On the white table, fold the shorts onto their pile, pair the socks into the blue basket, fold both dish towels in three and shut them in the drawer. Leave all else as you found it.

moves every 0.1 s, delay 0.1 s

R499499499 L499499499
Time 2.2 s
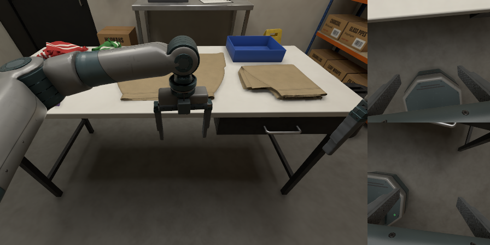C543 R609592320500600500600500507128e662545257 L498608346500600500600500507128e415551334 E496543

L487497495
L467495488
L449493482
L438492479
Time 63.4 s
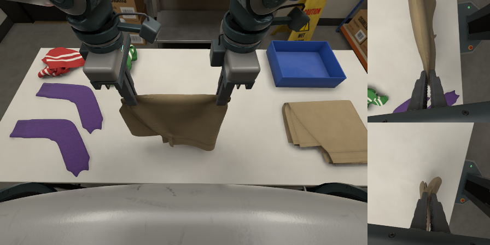C563 R522594313500600500500500400007e604526332 L465594313500600500500500400007e383533329 E500563

hold
hold
hold
hold
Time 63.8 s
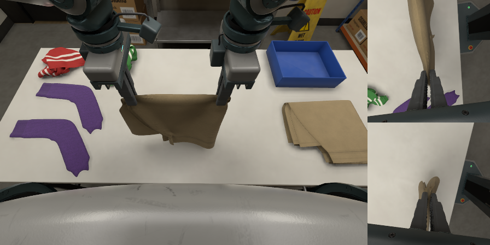C563 R522594313500600500500500400007e604526332 L465594313500600500500500400007e383533329 E500563

hold
hold
hold
hold
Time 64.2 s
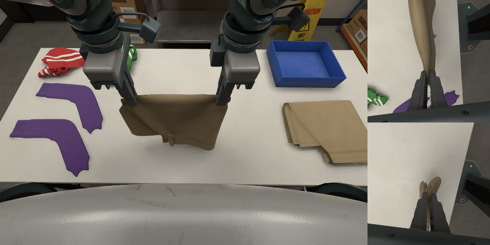C563 R522594313500600500500500400007e604526332 L465594313500600500500500400007e383533329 E500563

hold
hold
hold
hold
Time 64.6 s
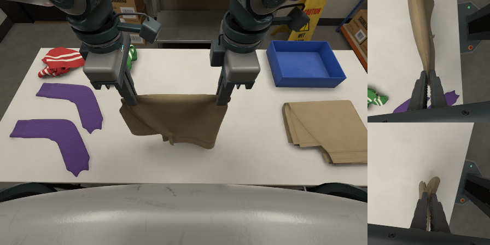C563 R522594313500600500500500400007e604526332 L465594313500600500500500400007e383533329 E500563

hold
hold
hold
hold
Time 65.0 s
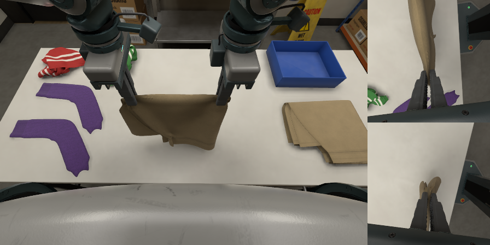C563 R522594313500600500500500400007e604526332 L465594313500600500500500400007e383533329 E500563

hold
hold
hold
hold
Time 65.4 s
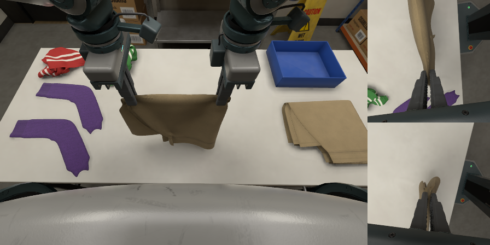C563 R522594313500600500500500400007e604526332 L465594313500600500500500400007e383533329 E500563

hold
hold
B499497500
B499490501
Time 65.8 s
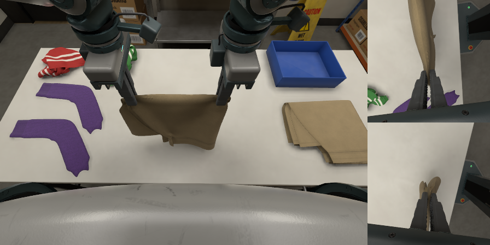C563 R522594313500600500500500400007e604526332 L465594313500600500500500400007e383533329 E500563

B498482501
B496475501
B495469501
B494462502
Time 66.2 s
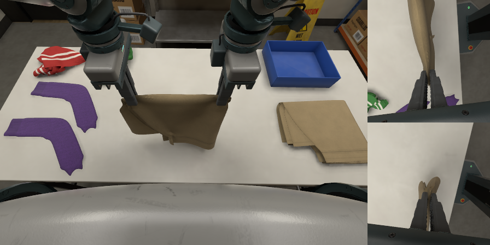C563 R522594313500600500500500400007e605526332 L466594313500600500500500400007e384533329 E500563

B494456502
B493451503
B492446503
B491441503
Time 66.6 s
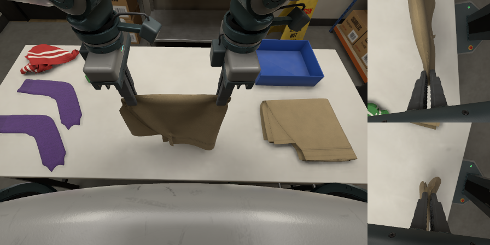C563 R522594313500600500500500400007e602526333 L466594313500600500500500400007e381533330 E500563

B491437503
B490434503
B490432503
B490430503
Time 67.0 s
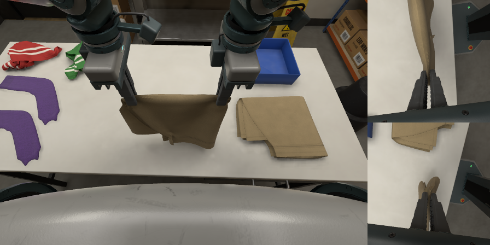C563 R522594313500600500500500400007e601526333 L466594313500600500500500400007e380533330 E500563

B489429503
B489428503
B489428503
B490429503
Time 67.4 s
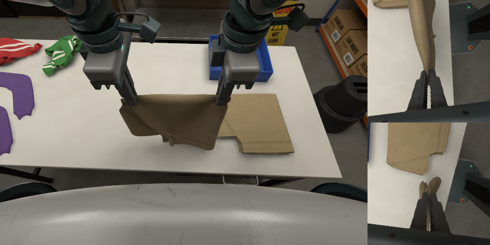C563 R522594313500600500500500400007e600526333 L465594313500600500500500400007e379533330 E500563

B490432503
B490435503
B491438503
B492441503
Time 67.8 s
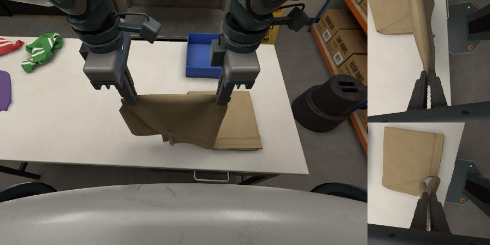C563 R522594313500600500500500400007e600526333 L465594313500600500500500400007e379533329 E500563

B492445503
B492451502
B493457502
B495462502
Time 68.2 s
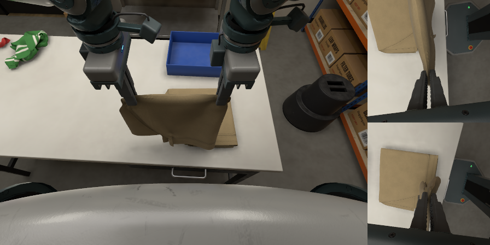C563 R522594313500600500500500400007e601526333 L465594313500600500500500400007e380533329 E500563

B496468502
B496476501
B497483500
B499490500
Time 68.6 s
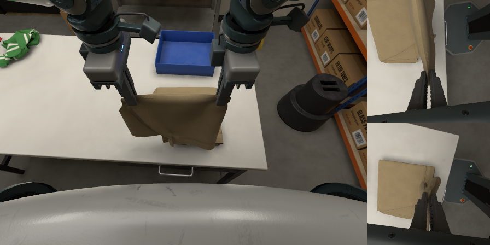C563 R522594313500600500500500400007e603526332 L465594313500600500500500400007e382533329 E500563

hold
hold
hold
hold
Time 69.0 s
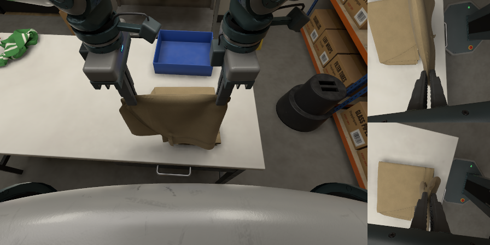C563 R522594313500600500500500400007e604526332 L465594313500600500500500400007e383533329 E500563

hold
hold
hold
hold
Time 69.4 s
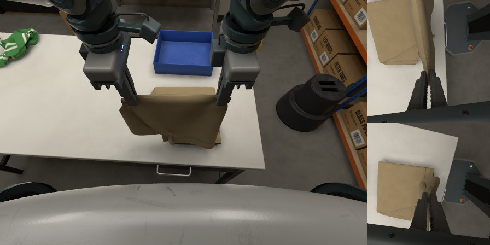C563 R522594313500600500500500400007e604526332 L465594313500600500500500400007e383533329 E500563

hold
hold
hold
hold
hold
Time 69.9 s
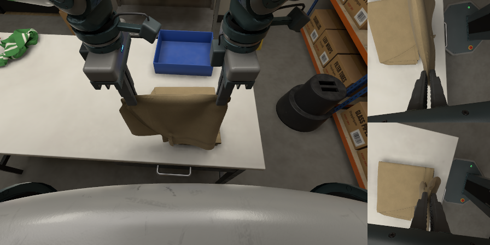C563 R522594313500600500500500400007e604526332 L465594313500600500500500400007e383533329 E500563

hold
hold
hold
hold
hold
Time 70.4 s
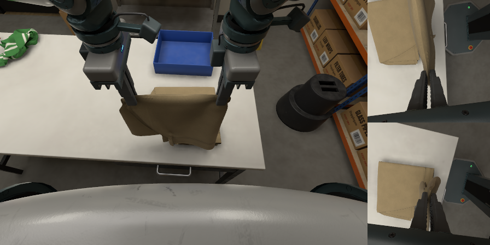C563 R522594313500600500500500400007e604526332 L465594313500600500500500400007e383533329 E500563

R505504499 L505503499
R510509499 L511509500
R517516501 L517516501
R520521503500501500500 L520521504
R517523510498501500500 L517523510498500500500
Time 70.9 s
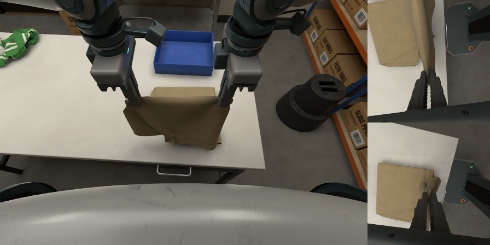C563 R525596313500600500500500400007e607528332 L468596313500600500500500400007e386534331 E500563

R511524516496501500500 L511523517496500500500
R505523522494500500500 L505523523494500500500
R502523526493500500500 L501523526494500499500
R500523527493500500500 L499524527493500499500
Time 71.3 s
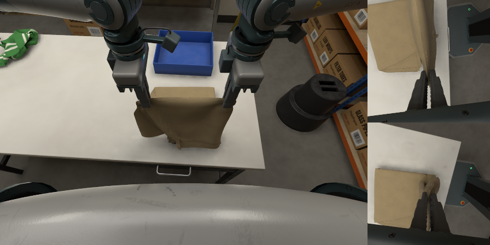C563 R528603317500600497499497400007e612536330 L472603317500600497500497400007e389541334 E500563

R500523527494500500500 L499524527494500499500
R500524526494500500500e498518502 L499524527494500500500
R500525526494500500500 L499525526494500500500
R499525526494500500500 L499525526494500500500
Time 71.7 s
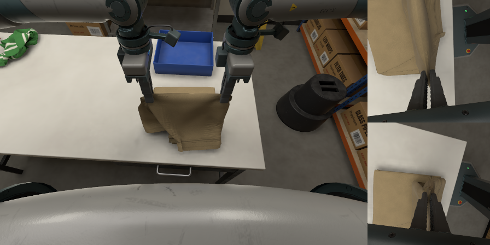C563 R529611326500599489500489401007e613543330 L472611326500599489500489401007e388549333 E500563

R499525526495500499500 L499525526494500500500
R499526526495500499500 L499525526495500500500
R500526526495500500500 L499526526495500500500
R500526525494500500500 L499526526494500500500e509515503
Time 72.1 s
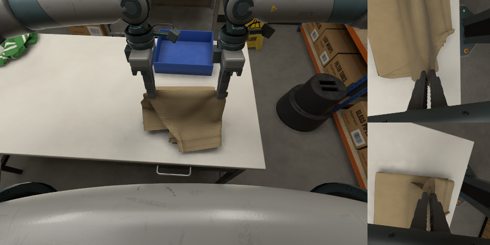C563 R529619335500598482500482402007e611548331 L472619335500598481500481402007e389555333 E500563

R500526525493500500500 L499526525493500500500e510516503
R500526525493500500500 L500526525493500500500e513516504
R499526525492500500500 L500526524493500499500e516517505
R500526525492500500500 L499526525493500500500e516515505
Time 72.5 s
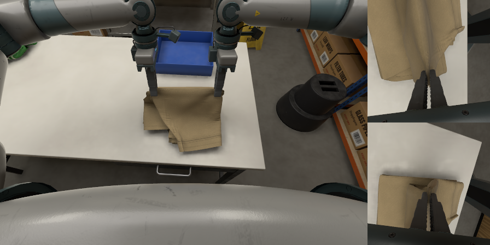C563 R528629344501596473500473404007e607555333 L472630345500596473500473404007e392561334 E500563

R499526525492500500500 L499526525492500500500
R500526524492500500500 L499526524492500500500
R500526524493500500500 L499525524492500500500
R500526524493500499500 L499525525493500500500
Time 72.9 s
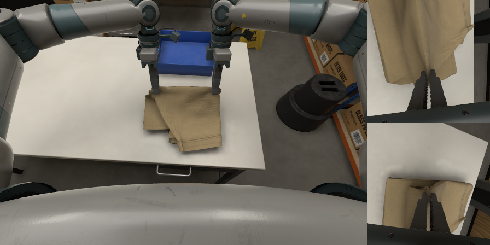C563 R528638353500593464500464407007e601561335 L472638353500593464499464407007e398566336 E500563

R499525525493500499500 L500525525493500500500
R499525525493500499500 L499525525493500500500
R500524525493500500500 L499525524493500500500
R500520520494500500500 L499521521495500500500
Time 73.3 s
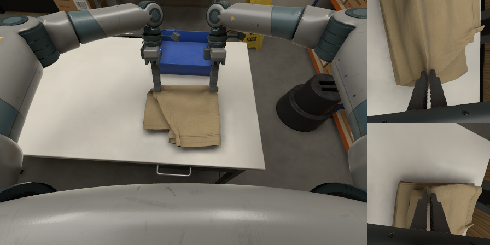C563 R528646360501590456499456410007e591567338 L472646361501590456499456410007e407571338 E500563

R500515515496500500500 L500516516496500500500
R500509509 L500509509
hold
hold
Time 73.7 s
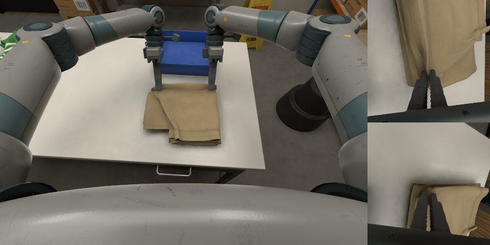C563 R528652367500587450499450413007e582571339 L472653368501586450499450414007e416575339 E500563

hold
hold
R501498500500500499507 L499498500501500500507
R501495500500500499519 L499495500501500500519
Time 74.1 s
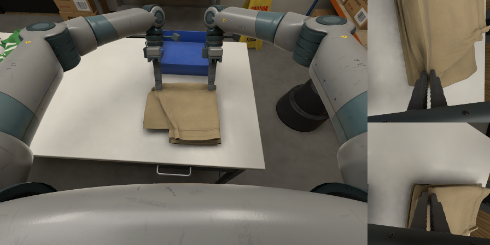C563 R528653368501587450499450413007e582572340 L472653368501586449499449414007e416575340 E500563

R501493500 L500493500
R500491500 L500491500
R500490500 L500490500
R500489501 L500489502
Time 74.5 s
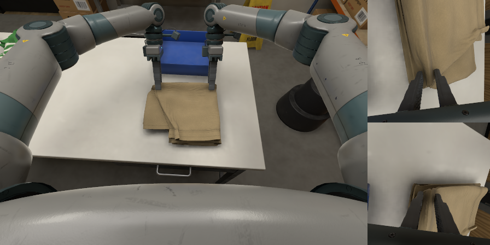C563 R528651368501586450499450414026e582571339 L472651368501587450499450413026e416574339 E500563

R500483506 L500483507
R500475512500500500503 L500475512500500500503
R499469517 L500469516e515481507
R499466517501500500503 L500466516501500500503e513478507
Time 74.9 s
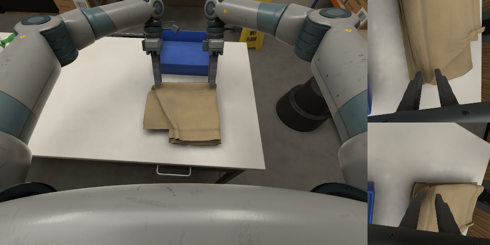C563 R528645371501587450499450413029e581568340 L471645371501587450499450413029e416572340 E500563

R499464512505500501500 L500464512505500500500
R500462507510500500504 L499462506510500501504
R500461502513500500500 L500460502513500501500
R500460500515500500504 L500459500515500501504
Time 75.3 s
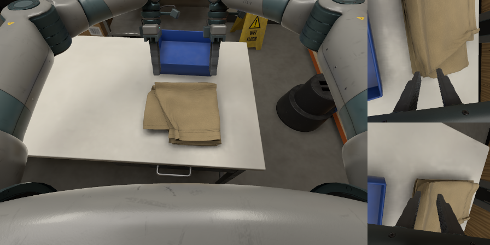C563 R528636375501589454499454411036e581561341 L472636375501589454499454411036e416564341 E500563

R500460500515500501500 L500460500515500500500
R500462501515500501500 L500462500515500500500
R499472500 L500473500
R499484500506500500500 L500485499506500500500
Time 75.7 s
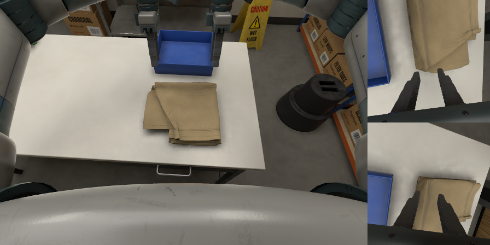C563 R528622376501596471499471404040e591552340 L472622376500596472500472404040e407555340 E500563

L500494499
hold
hold
hold
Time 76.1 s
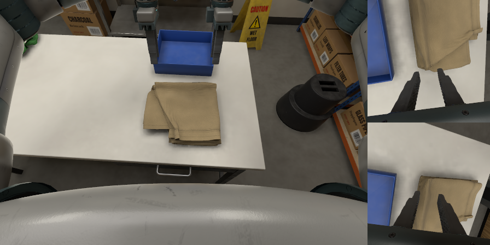C563 R528619376501597474499474403040e593549339 L472619376500597475500475403040e405553340 E500563

R498513493504500500488 L503514494504500500488e496504498
R495529488509500500476 L506529491509500500476
R493541484513499500500e516516493 L509541488513500500500
R491544483515499501491e514517494 L510544487514500500491
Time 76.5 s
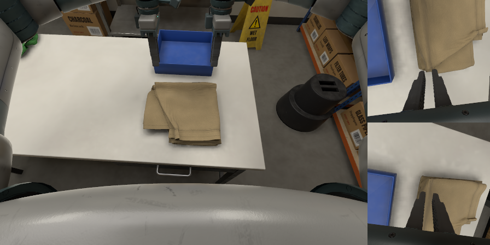C563 R527625374501598480499480402016e594550338 L473625375500598480500480402016e403554339 E500563

R491545482515500501500 L510545486515500500500
R491545483514500501500 L510545487514500499500
R493541490510500501500 L507541493511500499500
R496537497 L504536499
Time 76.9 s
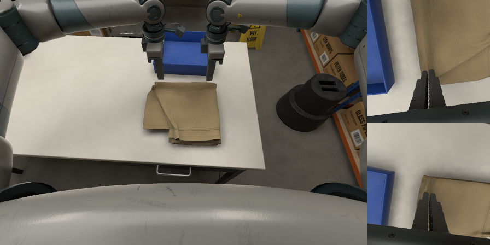C563 R524638370501600495500495400004e599556336 L475638371500600495500495400004e400561337 E500563

R498530504 L501530504
R499525506 L500525506
R500521507 L500521506
R500518506 L500518505
